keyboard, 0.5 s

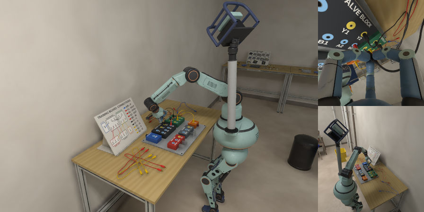R 24 711 1441, 34 71 61, 4 -66 75, 9, tips 0 -11 130, 12 5 131, -12 5 132. Base. Camera 1661, 0 39 92, 100 0 0

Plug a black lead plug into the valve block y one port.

> a8 f41 s10 i5 e5 j13 x9 thumb 0 1 0 index 0 1 1 middle -1 0 1
